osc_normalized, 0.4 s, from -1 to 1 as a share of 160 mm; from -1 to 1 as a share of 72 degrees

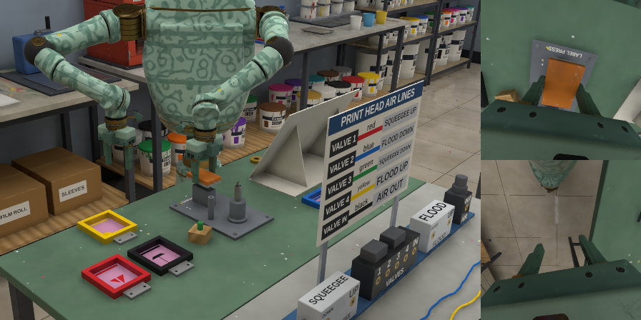R 326 -276 94, 1 1 -100, 58 81 1, 68. L 459 -20 102, 0 -1 -100, -64 77 -1, 58. Base. Camera 2040 -147 830, -91 14 -39, 13 99 3

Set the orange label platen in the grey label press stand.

[0.000, 0.000, 0.000, 0.000, 0.000, 0.000, -0.24, 0.004, 0.006, -0.031, 0.007, -0.001, 0.007, 0.14, 0.000, 0.000, 0.000]
